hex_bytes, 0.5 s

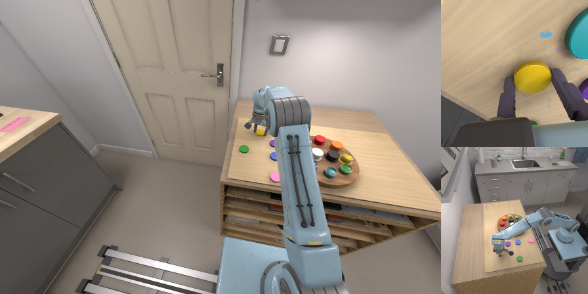R 191 559 649, 1 100 0, 86 -1 -51, 46. Base. Camera 583, 0 73 69, 100 0 0

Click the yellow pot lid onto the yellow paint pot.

80283372F8097F881A7EA800800800
